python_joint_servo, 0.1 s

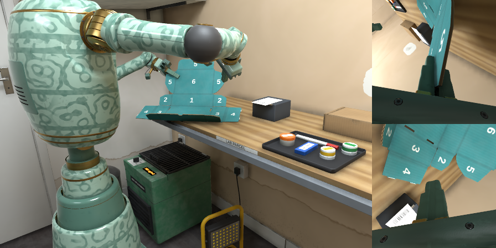R joints 65 76 -63 108 118 -56 51, 506 -297 209, 43 57 -70, 7 75 65, 0. L joints 42 24 -28 89 107 -76 8, 555 61 182, 23 -88 -42, 72 45 -54, 2. Torso joints 349. Base. Camera -337 -1040 396, 61 73 -31, 75 -66 -5
right.servo_j([1.132, 1.318, -1.098, 1.886, 2.061, -0.976, 0.882])
right.gripper.move(0.000)
left.servo_j([0.741, 0.419, -0.497, 1.560, 1.868, -1.333, 0.139])
left.gripper.move(0.002)
torso.move(0.349)
base.move(0.000, 0.000, 0.000)

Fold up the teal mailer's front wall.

left.servo_j([0.704, 0.421, -0.531, 1.698, 1.730, -1.322, 0.044])
left.gripper.move(0.000)
